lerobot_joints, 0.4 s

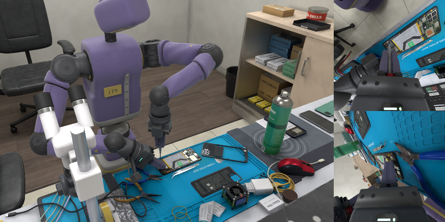R joints 40 36 -60 114 51 -45 -98, 355 34 22, 31 74 -60, -23 -56 -80, 0. L joints 112 29 -113 119 -87 70 -137, 313 53 78, 0 0 -100, 70 72 0, 8. Torso joints 258. Camera 967 -290 666, -74 41 -53, 49 87 1
{"right_j1.pos": 40.5, "right_j2.pos": 35.7, "right_j3.pos": -59.6, "right_j4.pos": 113.8, "right_j5.pos": 51.4, "right_j6.pos": -44.9, "right_j7.pos": -97.5, "right_grip.pos": 0, "left_j1.pos": 112.4, "left_j2.pos": 29.5, "left_j3.pos": -113.1, "left_j4.pos": 119.4, "left_j5.pos": -87.0, "left_j6.pos": 70.3, "left_j7.pos": -137.2, "left_grip.pos": 11, "t1.pos": 257.8}

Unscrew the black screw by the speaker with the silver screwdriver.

{"right_j1.pos": 40.5, "right_j2.pos": 35.7, "right_j3.pos": -59.7, "right_j4.pos": 113.9, "right_j5.pos": 51.3, "right_j6.pos": -45.1, "right_j7.pos": -97.4, "right_grip.pos": 0, "left_j1.pos": 112.9, "left_j2.pos": 29.8, "left_j3.pos": -112.6, "left_j4.pos": 119.6, "left_j5.pos": -86.3, "left_j6.pos": 70.9, "left_j7.pos": -137.4, "left_grip.pos": 0, "t1.pos": 257.5}
